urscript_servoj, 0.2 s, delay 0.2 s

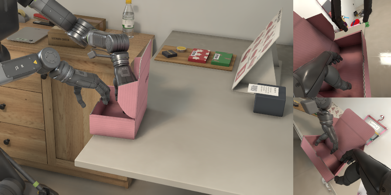R joints 63 51 -80 118 34 -48 51, 473 -106 964, 19 15 -97, 84 48 24, 54, tips 15 11 125, 21 79 125, 4 81 125, -12 83 122, -27 82 110. L joints 46 20 -49 84 51 -67 -8, 525 35 892, -1 0 -100, -62 78 1, 83, tips 15 2 125, 21 -96 126, 4 -96 125, -13 -96 122, -27 -95 107. Torso joints 362. Base. Camera 997 -1362 1680, -23 86 -46, 96 28 4
servoj([1.1023, 0.8881, -1.3912, 2.0521, 0.6014, -0.8382, 0.8869]) # right
rq_move(111) # right
set_thumb([0.015, 0.011, 0.125]) # right
set_index([0.021, 0.079, 0.125]) # right
set_middle([0.004, 0.081, 0.125]) # right
set_ring([-0.012, 0.083, 0.122]) # right
set_little([-0.027, 0.082, 0.110]) # right
servoj([0.8072, 0.3506, -0.8585, 1.4707, 0.8958, -1.1622, -0.1479]) # left
rq_move(35) # left
set_thumb([0.015, 0.002, 0.125]) # left
set_index([0.021, -0.096, 0.126]) # left
set_middle([0.004, -0.096, 0.125]) # left
set_ring([-0.013, -0.096, 0.122]) # left
set_little([-0.027, -0.095, 0.107]) # left
set_torso([0.362])
set_base([0.000, 0.000, 0.0000])

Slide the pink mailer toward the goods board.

servoj([1.0673, 0.7641, -1.3823, 2.0676, 0.4666, -1.0349, 1.0307]) # right
rq_move(188) # right
set_thumb([0.015, 0.027, 0.125]) # right
set_index([0.021, 0.067, 0.125]) # right
set_middle([0.004, 0.065, 0.125]) # right
set_ring([-0.012, 0.067, 0.122]) # right
set_little([-0.028, 0.070, 0.109]) # right
servoj([0.7535, 0.4514, -0.7977, 1.7885, 0.6979, -1.3475, 0.2847]) # left
rq_move(33) # left
set_thumb([0.015, 0.003, 0.124]) # left
set_index([0.021, -0.095, 0.126]) # left
set_middle([0.004, -0.095, 0.125]) # left
set_little([-0.027, -0.097, 0.106]) # left
